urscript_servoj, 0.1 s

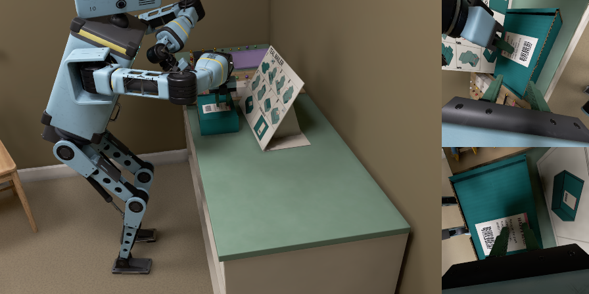R joints 119 26 -94 97 95 -73 -26, 505 -43 88, -2 24 -97, 99 10 0, 30. L joints 136 3 -103 129 66 -97 46, 389 -5 148, 64 7 -76, -75 -14 -64, 51. Torso joints 384. Base. Camera 528 -1727 918, -2 85 -53, 100 0 -5
servoj([2.0698, 0.4559, -1.6420, 1.6866, 1.6667, -1.2823, -0.4598]) # right
rq_move(186) # right
servoj([2.3782, 0.0540, -1.7946, 2.2511, 1.1589, -1.6869, 0.7981]) # left
rq_move(137) # left
set_torso([0.384])
set_base([0.000, 0.000, 0.0000])

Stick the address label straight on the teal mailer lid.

servoj([2.0889, 0.4746, -1.6287, 1.7425, 1.6760, -1.2988, -0.4206]) # right
servoj([2.3674, 0.2399, -1.7239, 2.3009, 1.2541, -1.6182, 0.7344]) # left
rq_move(61) # left
set_base([0.000, 0.000, -0.0002])
